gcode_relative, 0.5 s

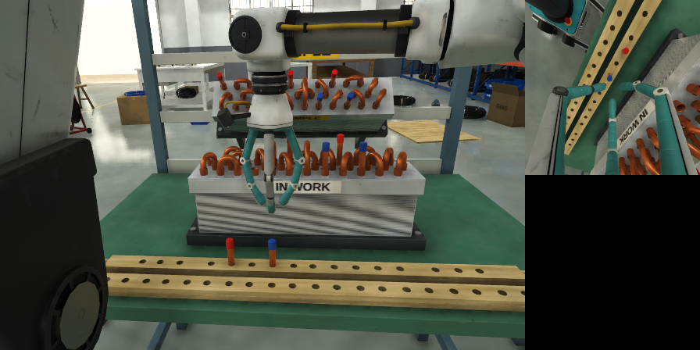R 450 -141 128, 0 0 -100, 100 -1 0, 30, tips 0 -22 199, 19 11 199, -19 11 200. Base. Camera -121 -179 405, 93 9 -36, 8 -100 -3

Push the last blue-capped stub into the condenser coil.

G91 G1 X-4.7 Y0.7 Z-40.9 A0.0 B0.0 C0.0 S30.5
